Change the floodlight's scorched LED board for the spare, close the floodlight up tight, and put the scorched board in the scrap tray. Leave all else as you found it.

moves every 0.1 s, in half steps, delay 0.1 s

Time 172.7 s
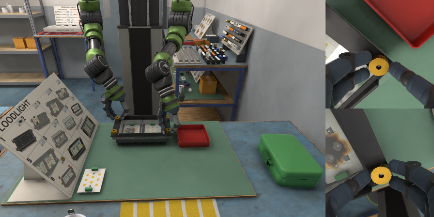C530 R454623450500600500404500528020t500481645i512518646m488518647e416534531 L511623427500600500564500423020t500519645i512482647m488482646e524533516

Rt500504499i500498500m500497499 Lt500496499i500503499m500503499
Rt500510496i500493498m500492497 Lt500492497i500506498m500505498
Rt500515493i500489496m500488495 Lt500490496i500508497m500507497
Lt500490496
R500498502500482500500t500515494i500488496m500488496 L500500502500482500500t500488496i500510497m500508497
R499498504500440500500 L499498504500440502500
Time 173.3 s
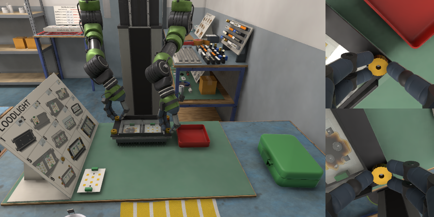C530 R454623450500600500404500528015t500484644i512517646m488515646e416534531 L511623427500600500564500423016t500517645i512484646m488484646e525533516

R497498504500396500500 L499498504500396502500m500509497
R497498504500370498500 L499498504500370500500t500487495
R498498502500362498500 L499500504500360498500t500485494i500510496m500510497
R498498502502360498500 L499498504502358498500i500511496
